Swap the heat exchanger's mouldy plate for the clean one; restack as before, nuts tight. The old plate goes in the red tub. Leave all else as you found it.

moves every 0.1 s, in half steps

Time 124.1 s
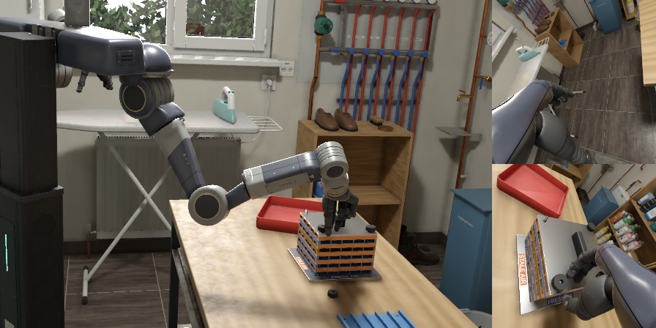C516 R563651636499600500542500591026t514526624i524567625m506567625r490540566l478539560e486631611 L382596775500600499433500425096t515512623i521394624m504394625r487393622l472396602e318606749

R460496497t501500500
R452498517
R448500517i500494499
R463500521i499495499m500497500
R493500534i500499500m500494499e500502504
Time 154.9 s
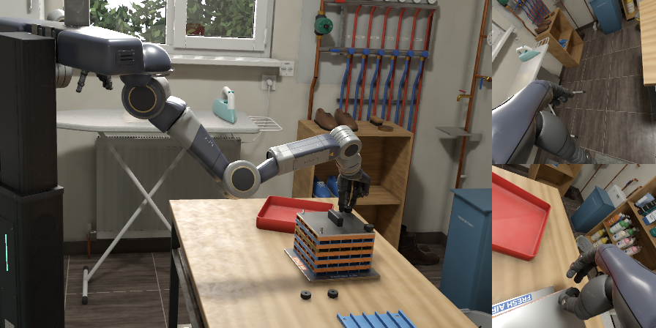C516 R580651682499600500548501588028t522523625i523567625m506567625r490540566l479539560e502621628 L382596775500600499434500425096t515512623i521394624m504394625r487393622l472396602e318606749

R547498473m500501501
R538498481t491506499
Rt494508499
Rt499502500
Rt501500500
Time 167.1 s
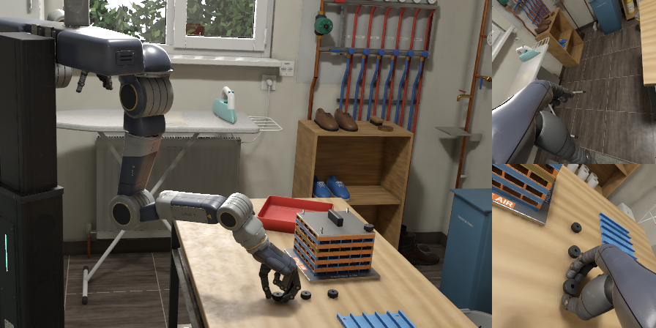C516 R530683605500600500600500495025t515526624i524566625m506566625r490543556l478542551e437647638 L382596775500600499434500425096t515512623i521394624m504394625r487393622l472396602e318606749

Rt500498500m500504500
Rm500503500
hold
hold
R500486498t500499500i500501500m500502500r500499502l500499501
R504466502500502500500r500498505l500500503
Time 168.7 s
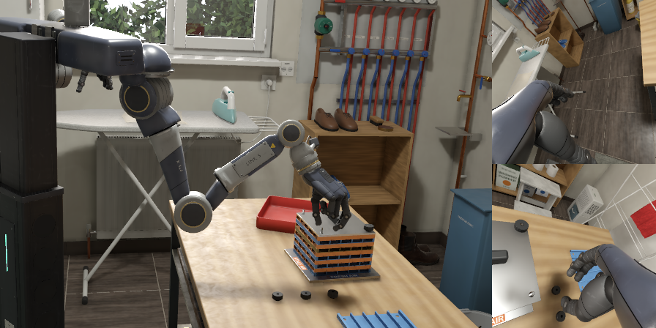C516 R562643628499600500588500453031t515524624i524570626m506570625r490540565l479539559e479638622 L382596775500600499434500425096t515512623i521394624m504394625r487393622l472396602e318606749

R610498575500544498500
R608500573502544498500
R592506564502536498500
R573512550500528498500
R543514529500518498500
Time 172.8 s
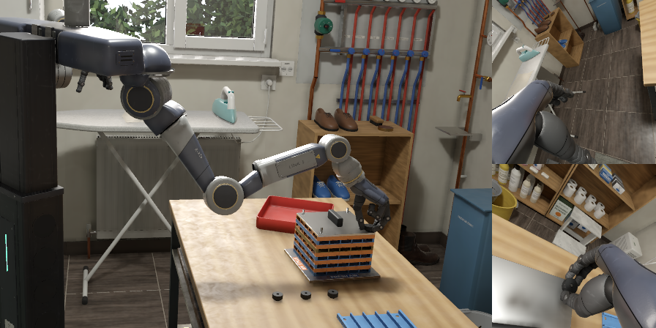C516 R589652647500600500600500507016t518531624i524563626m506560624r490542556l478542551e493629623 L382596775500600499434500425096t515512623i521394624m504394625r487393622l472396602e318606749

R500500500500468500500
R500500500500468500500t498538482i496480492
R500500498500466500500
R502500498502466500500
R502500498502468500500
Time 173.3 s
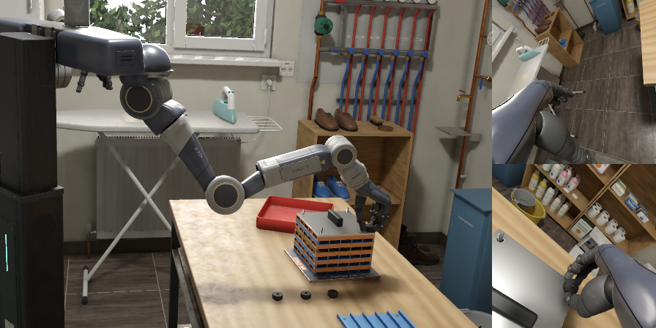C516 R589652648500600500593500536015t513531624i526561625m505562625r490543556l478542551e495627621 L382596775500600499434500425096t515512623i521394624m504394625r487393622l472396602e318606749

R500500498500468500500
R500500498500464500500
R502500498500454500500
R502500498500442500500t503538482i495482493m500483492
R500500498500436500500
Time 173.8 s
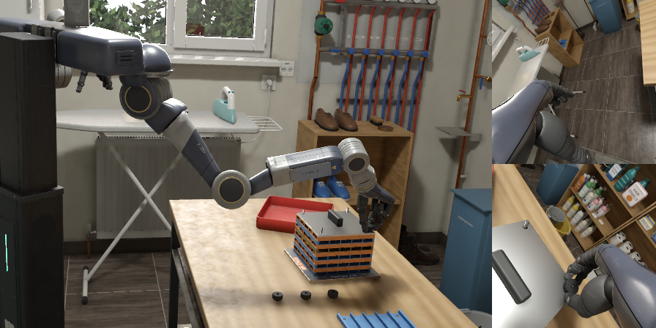C516 R589652648500600500572500570015t512531624i526560625m505562625r490543556l478542551e499622618 L382596775500600499434500425096t515512623i521394624m504394625r487393622l472396602e318606749

R502500498500434500500
R502500498500434500500
R500500498500438500500
R500500498500458500500t504538482i496481492
Rt503530488i497485494m500487494
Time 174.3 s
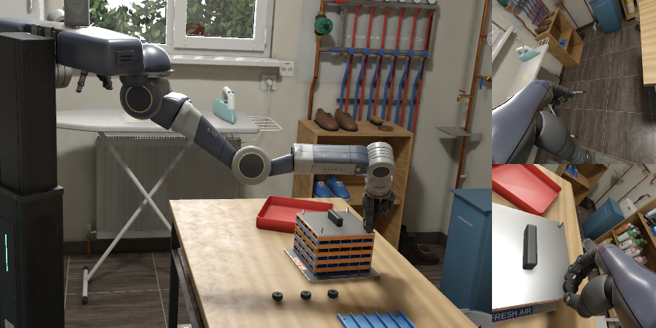C516 R589652648500600500526500597015t513531624i525561625m506562625r490543556l478542551e510607619 L382596775500600499434500425096t515512623i521394624m504394625r487393622l472396602e318606749

R500500498500496500500t500511497i499495498m500496498
Rt499499500i499501500m500501500
Rt499498500i499502500m499502500
Rt499497500i499503500m500503500
Rt499497499i500504500m500504500
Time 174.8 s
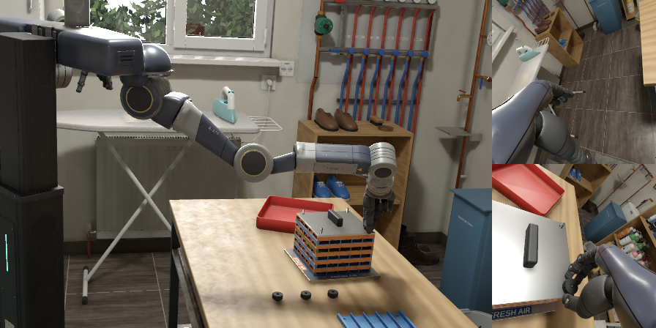C516 R589652648501600500524500597021t514528625i525564625m506564625r490543556l478542551e510607619 L382596775500600499434500425096t515512623i521394624m504394625r487393622l472396602e318606749

Rt500495499i499506500m500506500r500500503l500499504
Rt501497500i499506500m500503500r500499503l500499503
R498500500500504502500t502499500r500498507l501498506
R498500500500530502500i499503500r500499504l500499503
R498500500500558500500t501501500
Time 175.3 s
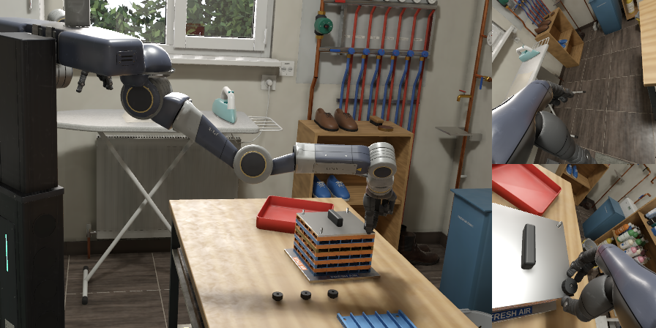C516 R589652648500600500528500596030t514524624i524570625m506569625r490541561l478540555e509609619 L382596775500600499434500425096t515512623i521394624m504394625r487393622l472396602e318606749

R496500498500572500500i499500500r500500502l500500502e446572487
R496500498500574500500
R496500500500574500500i500499500r500500502
R498500502500568500500r500500502l501500502
R498500502500542498500i501499500
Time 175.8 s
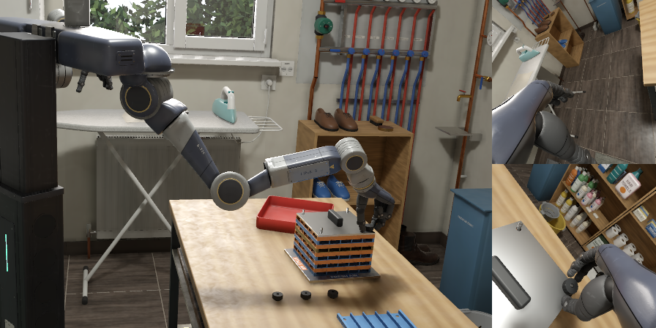C516 R589652648500600500584500554029t514525624i523569625m506569625r490541564l478539558e497625618 L382596775500600499434500425096t515512623i521394624m504394625r487393622l472396602e318606749

R498498500t501501500
Rt501501501r500499501
R500500498500500500500
R498500498500506500500
R498500498500530500500
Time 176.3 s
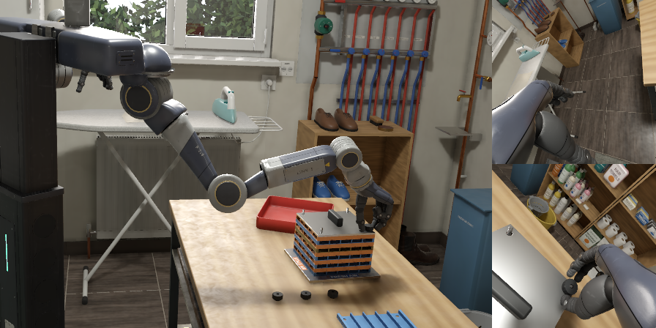C516 R589652648500600500589500546028t515526625i524569625m506569625r490540566l479539559e496626619 L382596775500600499434500425096t515512623i521394624m504394625r487393622l472396602e318606749

R498502500500556500500
R498502502500570500500
R498502502500574500500
R498502500500574500500
R498502500500574500500t501499499e515492528
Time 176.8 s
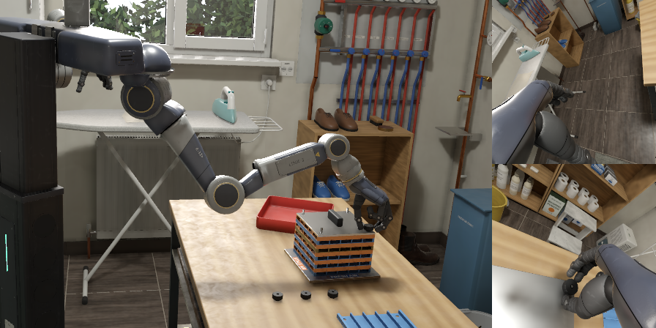C516 R589652648500600500599500487027t514526625i524569625m506569625r490540566l479539559e494629626 L382596775500600499434500425096t515512623i521394624m504394625r487393622l472396602e318606749

R498502498500574500500
R498502498498574500500
R500500500498574500500
R500500500500574500500
R498500498500574500500
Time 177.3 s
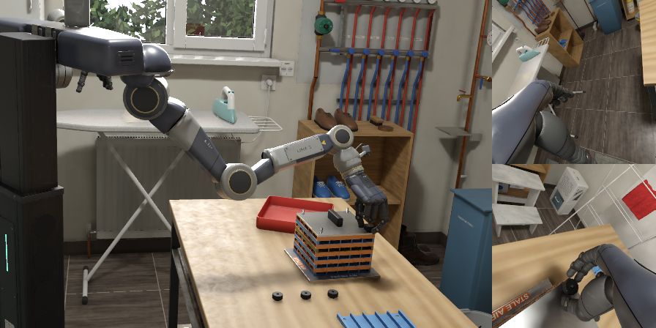C516 R589652648500600500568500427028t515525624i524569625m506569625r490540566l479539559e501622636 L382596775500600499434500425096t515512623i521394624m504394625r487393622l472396602e318606749

R498500500500568502500
R498498500498544502500t501500501
hold
hold
hold
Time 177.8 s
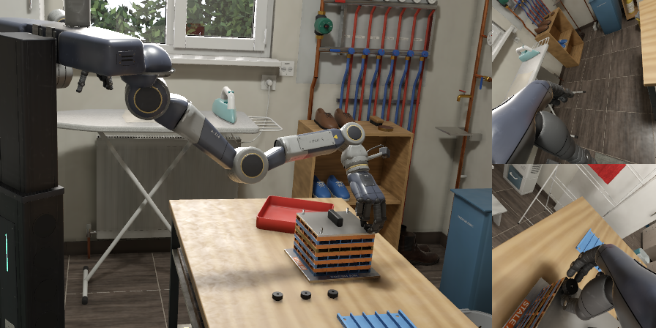C516 R589652648500600500540500409028t515525625i524569625m506569625r490540566l479539559e506615642 L382596775500600499434500425096t515512623i521394624m504394625r487393622l472396602e318606749

Rt500505500i500497500m500497500
Rt500506500i500496501m500496501
Ri500496500
Ri500495500m500495500
Rt500500499i500494500m500494500
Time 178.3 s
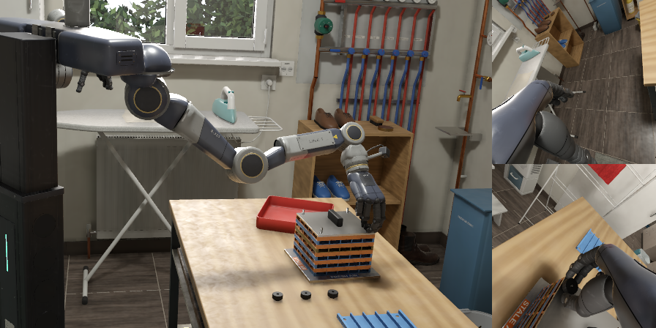C516 R589652648500600500541500409021t515529625i524565626m506565626r490540566l479539559e506615642 L382596775500600499434500425096t515512623i521394624m504394625r487393622l472396602e318606749

Rt500502499i500499499m500499499
R498502498t500510497i499497498m500497498r500500499l500500499
Rt501519495i499495498m500495497r500500497l500500497
R498500498500496500500t502524493i498491498m500492497
R500500498500474500500t502522493r500500497
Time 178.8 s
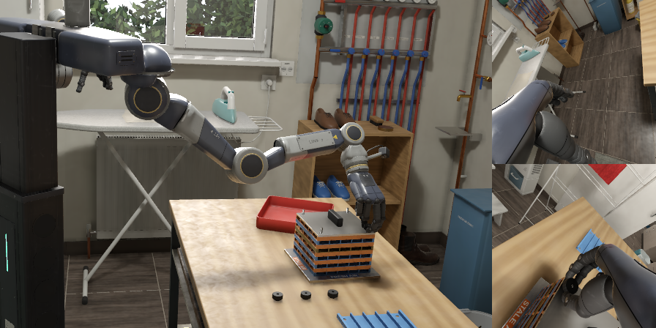C516 R589652648500600500542500409018t516531624i524564625m506563625r490540563l479539557e506615642 L382596775500600499434500425096t515512623i521394624m504394625r487393622l472396602e318606749

R500500496500446500500t501520494i498490497m500491497r500500497l501501498
R500500496502416500500l501501498e457554443
R502500496502396500500t499520493r500500497l501501498
R500502498500388498500m500493497r500500497l500500498
R500500498500388498500
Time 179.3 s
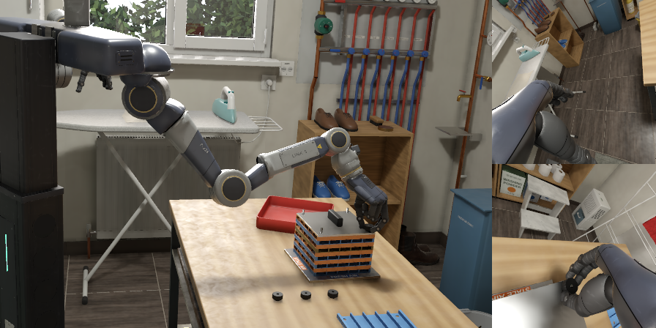C516 R589652648499600500593501464017t518530624i523564625m506562625r490540560l479540554e496627629 L382596775500600499434500425096t515512623i521394624m504394625r487393622l472396602e318606749

R500500500500390500500t498520493r500501497l500500498
R502500500502392500500e501490452
R500500500502392500500
R500500500502394498500t498520493r499501499l500501499
R500500500502420498500
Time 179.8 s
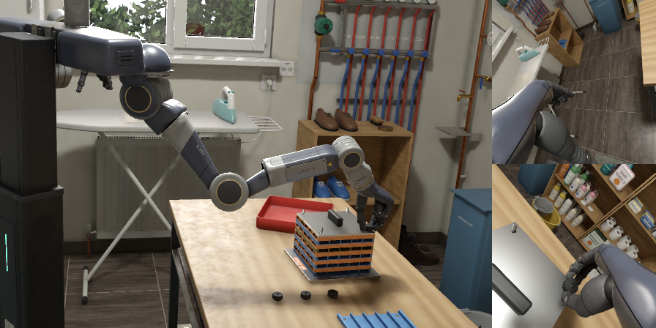C516 R589652648499600499580501560017t517530624i523564625m506562625r490541557l479541552e498623618 L382596775500600499433500425096t515512623i521394624m504394625r487393622l472396602e318606749

R500500500502454498500t498517494i499492497m500494497
R500500500502480500500t499507498i500497499m500497499
Rt500499500i500501500m500501500r501499500l500499501
Rt500498500i500502500m500502500
Rt500498500i500503500m500504500
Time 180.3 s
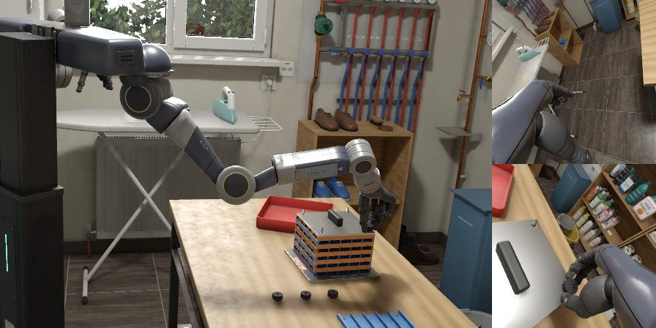C516 R589652648500600500566500575021t517528624i524565625m506563625r491541557l478541552e501620617 L382596775500600499434500425096t515512623i521394624m504394625r487393622l472396602e318606749

Rt500497500i500504500m500504500
Ri500503500
hold
Rt500498500
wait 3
R505500476t498501500r499500509l501499507
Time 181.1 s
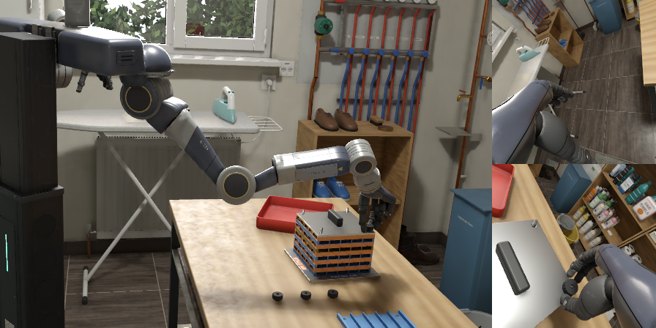C516 R589652648500600500566500575027t517526624i524568625m506567625r491540557l478540552e501620617 L382596775500600499434500425096t515512623i521394624m504394625r487393622l472396602e318606749

R509498460t499508498i500497499m500497499r499500508l501499506
R494498482t499515496i499493498m500493497r499501504l501500503
R476498513t501521494i498486497m500490497r500501497l500500498
R459498527t501515495r500500497
R455498533t500488504i501495500m501507503r500500502l500499502
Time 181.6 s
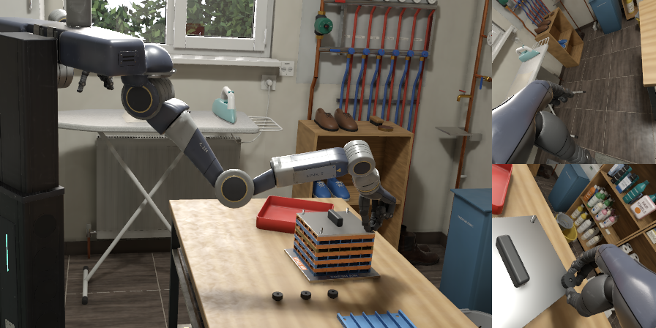C516 R588652645501600500567499574013t513539621i523572626m505562624r490541561l479540556e499622616 L383596774500600499433500425096t515512623i521394624m504394625r487393622l472396602e318606749

R471500545t503484504i501493499m501507502r500500502
R493500552t505483504m501506502r500500502
R518498516t504489501i500498500m501501500r500500502l500500502
R534500481t501497500i500501500m500499499
R543502463500500500500t499503499m500498499r500500502
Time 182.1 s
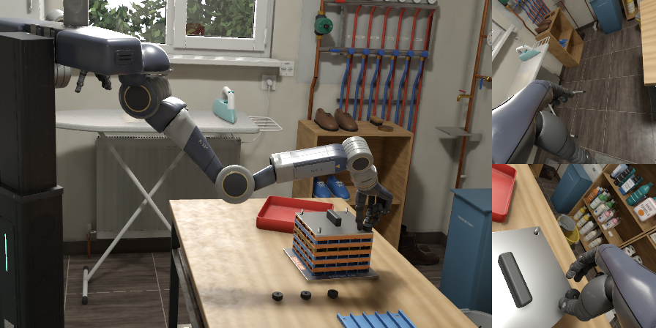C516 R589651651499600500566500575033t519519625i524566625m507569626r490540565l478539560e501620619 L381596775501600499434500425096t515512623i521394624m504394625r487393622l472396602e318606749

R539500463t496507499
R513498460t492511499
R479498467
R462498493t500502500e472528483
R459496523
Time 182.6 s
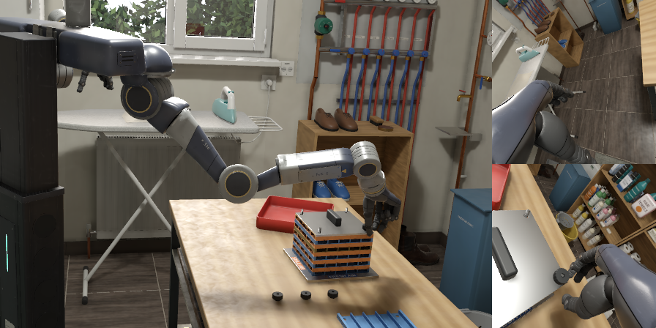C516 R590652643500600500566500575025t514527624i523568625m506567625r490540566l478539560e501619615 L382596774500600499433500425096t515512623i521394624m504394625r487393622l472396602e318606749

R457498535i500499500
R457500537
R483498536i500496500
R513500534i500499500m500495499
R532498507m500498500
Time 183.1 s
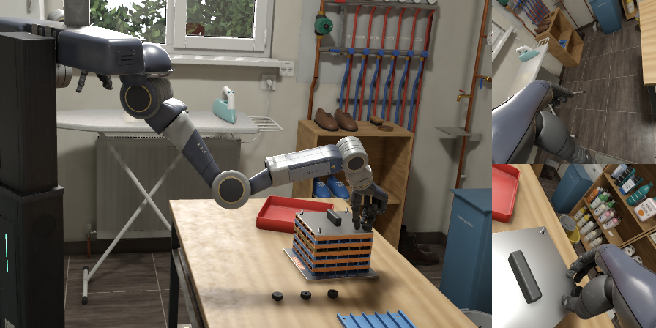C516 R586651652500600500566500575025t515527624i524567625m506567625r490540566l478539560e499622618 L382596775500600499434500425096t515512623i521394624m504394625r487393622l472396602e318606749

R535498477i500501500
R539498463t498500500m500501500
R539498459t491502499
R517498458t489507499
R485502466t494507498
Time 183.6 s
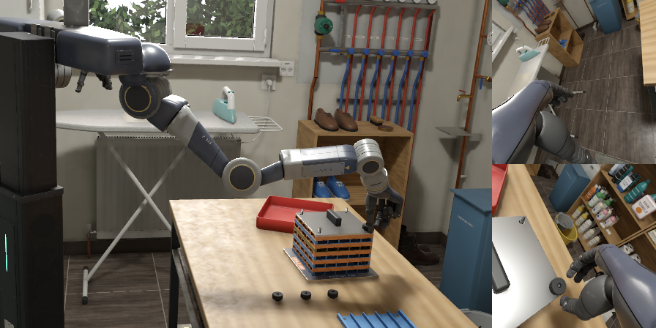C516 R593651645499600500566500575027t515525624i524567625m506568625r490540566l478539560e504616617 L382596775500600499434500425096t515512623i521394624m504394625r487393622l472396602e318606749

R466500491t499502500
R459496521t501500500
R457496533
R457498535i500495499
R485500536
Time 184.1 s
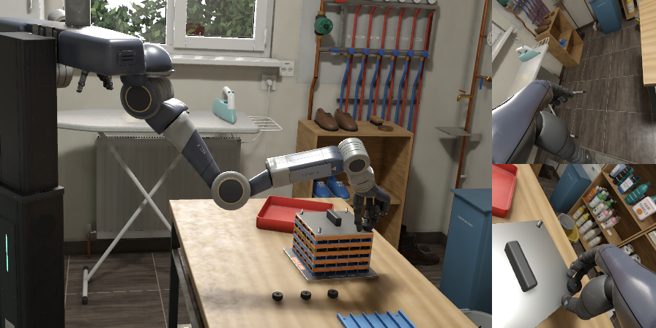C516 R584651648500600500566500575028t515526624i524568625m506572626r490540566l478539560e497624617 L382596775500600499434500425096t515512623i521394624m504394625r487393622l472396602e318606749

R515500532i500499500m501495499
R532498505m500498500
R535498477
R539498465
R539498461t491503500
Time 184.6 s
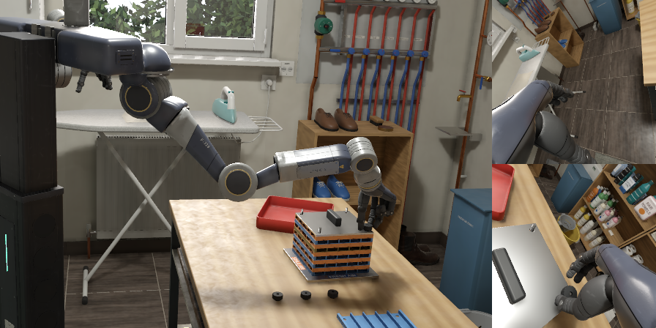C516 R590651649499600500566501575033t523519625i524567625m506567625r490540566l478539560e503618618 L381596775501600499434500425096t515512623i521394624m504394625r487393622l472396602e318606749

R517498460t490509499
R483500466e483514476
R464500491t500501500
R459496521t501500500
R457496535
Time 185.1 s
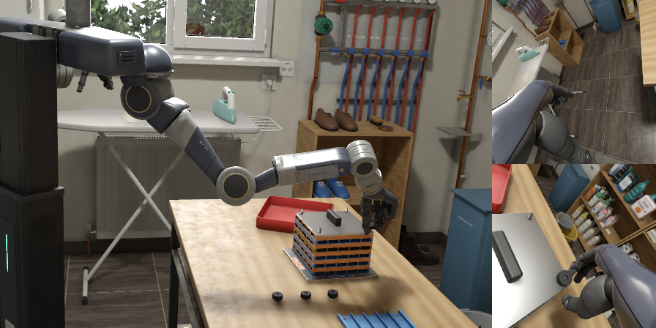C516 R589651645500600500566500575027t514527625i523571626m506567625r490540566l478539560e500620615 L382596774500600499434500425096t515512623i521394624m504394625r487393622l472396602e318606749

R457498535
R483500536i500496499
R515500532i500499500
R532498507
R535498477i500501500
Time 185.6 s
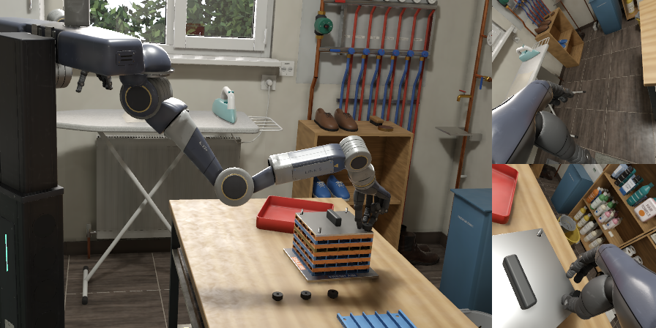C516 R587651652499600500566501575026t517525625i524567625m506567625r490540566l478539560e500621618 L382596775500600499434500425096t515512623i521394624m504394625r487393622l472396602e318606749

R539498463
R543498463
R533500477t489508498
Rt495507499
Rt500501500
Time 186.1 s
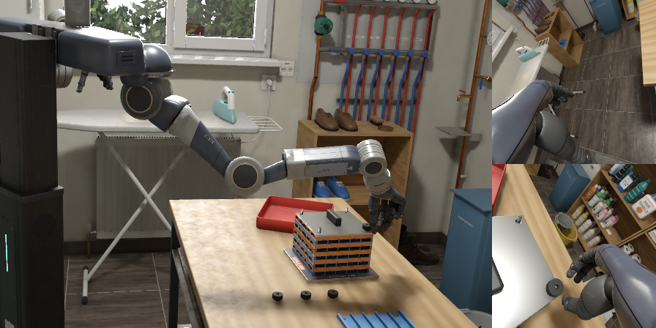C516 R595652646499600500566500575025t513527624i524567625m506567625r490540566l478539560e505614618 L382596775500600499433500425096t515512623i521394624m504394625r487393622l472396602e318606749

hold
hold
hold
hold
hold
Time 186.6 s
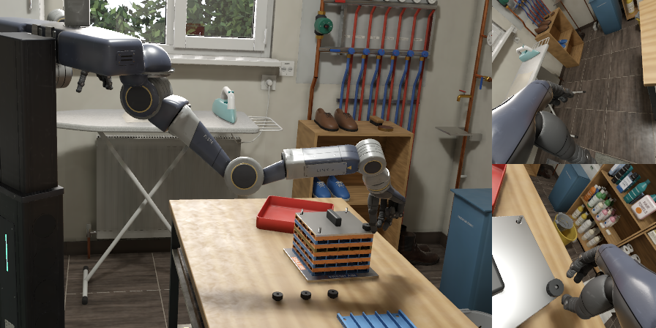C516 R595651646500600500566500575025t515527624i524567625m506567625r490540566l478539560e505615618 L382596775500600499434500425096t515512623i521394624m504394625r487393622l472396602e318606749

R498498500
hold
hold
hold
R478498481
R461498469
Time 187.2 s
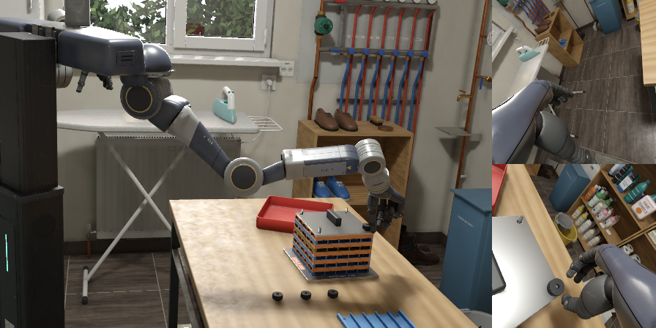C516 R594651646500600500566500575025t515527624i524567625m506567625r490540566l478539560e504616617 L382596775500600499434500425096t515512623i521394624m504394625r487393622l472396602e318606749

R456498489
R461498521
R455500535i500494499
R457500535i500491499
R481500538i500493499
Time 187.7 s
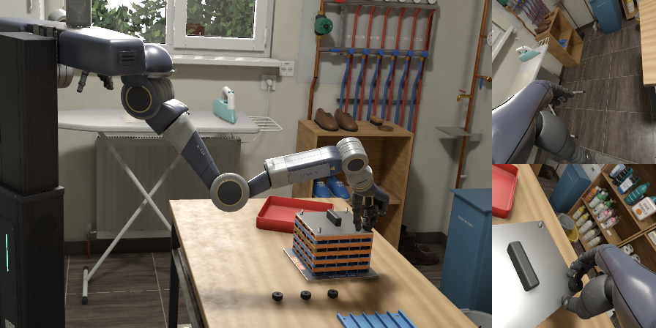C516 R584651648500600500566500575029t515527625i523567625m506573627r490540566l478539560e496625616 L382596775500600499434500425096t515512623i521394624m504394625r487393622l472396602e318606749

R513498532i500499500m501492498
R532498507i500501500m500498499
R535500479i500502500e524470493
R537500465m500501500
R537498461
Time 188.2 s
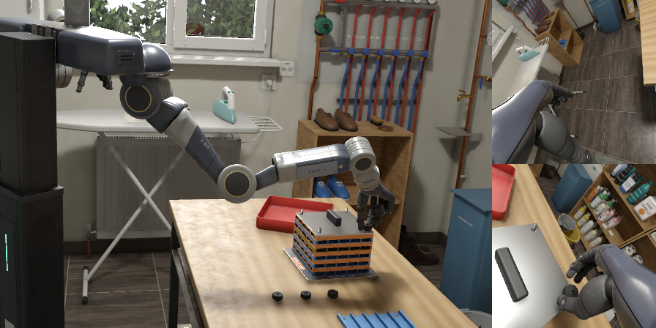C516 R590651649499600500566501575030t520521625i524567625m506567625r490540566l478539560e502618617 L382596775500600499433500425096t515512623i521394624m504394625r487393622l472396602e318606749

R513498462t493506498
R483500468t498504499
R464500491t500501500
R459496521
R453498535
